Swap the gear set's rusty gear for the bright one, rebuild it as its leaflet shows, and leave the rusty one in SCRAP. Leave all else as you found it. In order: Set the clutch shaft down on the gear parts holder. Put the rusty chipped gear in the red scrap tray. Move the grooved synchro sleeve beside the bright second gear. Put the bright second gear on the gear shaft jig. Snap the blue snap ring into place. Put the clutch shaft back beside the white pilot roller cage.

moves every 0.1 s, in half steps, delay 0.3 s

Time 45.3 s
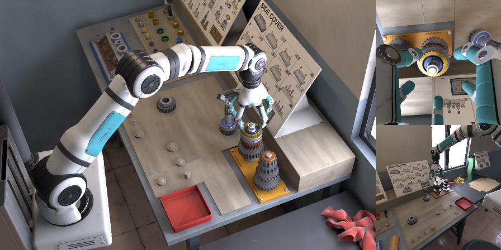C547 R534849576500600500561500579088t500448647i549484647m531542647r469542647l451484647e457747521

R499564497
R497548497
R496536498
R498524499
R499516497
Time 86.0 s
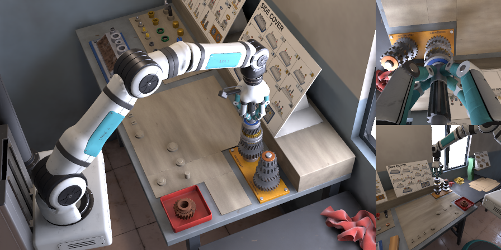C547 R535843574500600500561500579018t500483646i517494646m510514646r490514646l484495646e456744519

R497492497t500500499i500500499m500500499r500500499l500500499
R496492498t500499499i500500499r500500499l500500499
R496482498t500495499i504499499m503503499r498503499l496498499
R497466497t500490500i509497500m506507499r494507499l490497499
R497444497t500489501i512497501m507509500r492510500l487496500
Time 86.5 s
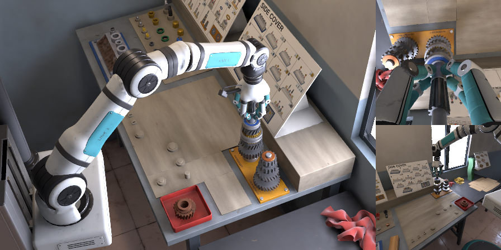C547 R535842574500600500561500579023t500481646i519493646m512517647r489516646l482494647e456744519

R497424497t500489501i512496501m507510501r492510501l487496501
R497412497t500489501i512496501m507509501r493510501l489496501
R495414496t500489500i512496500m507509500r493509500l490496500
R480426491t500492500m505507500r495507500l492497500
R461442484t500495500i504499500
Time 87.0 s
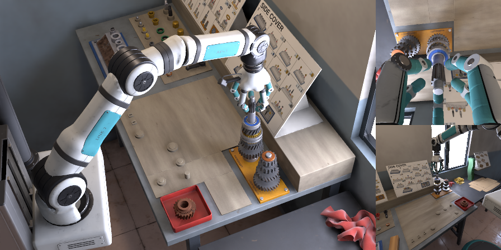C547 R535828574500600500561500579049t500467647i531490646m519526646r481526646l469490646e453741517

R436458473
R415474464
R414484463
R424488465
R438492472
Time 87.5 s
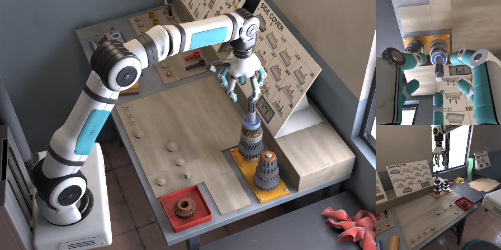C547 R524812570500600500561500579069t500457647i541487647m525534646r475534646l460487646e444731512

R450494479
R465494485
R479496489
R490496493
hold
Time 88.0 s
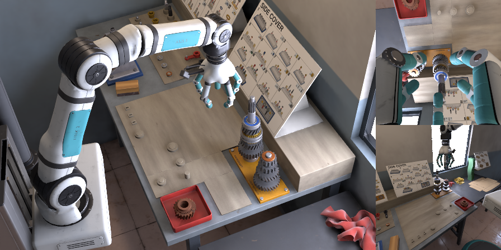C547 R507810563500600500561500579069t500457647i541487647m525534646r475534646l459487646e429720503

R499498497
hold
hold
hold
hold
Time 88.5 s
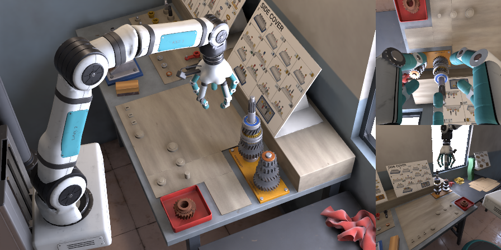C547 R505810562500600500561500579069t500457647i541487647m525534646r475534646l459487646e427719501

hold
hold
hold
hold
hold
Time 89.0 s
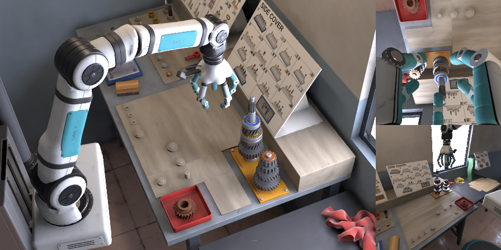C547 R505810562500600500561500579069t500457647i541487647m525534646r475534646l459487646e427719501

hold
hold
hold
hold
hold
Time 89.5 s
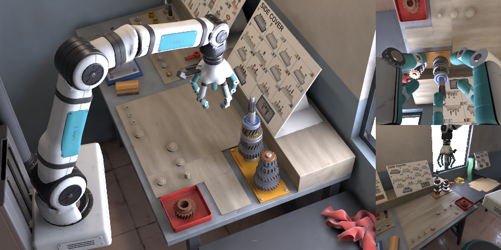C547 R505810562500600500561500579069t500457647i541487647m525534646r475534646l459487646e427719501

done
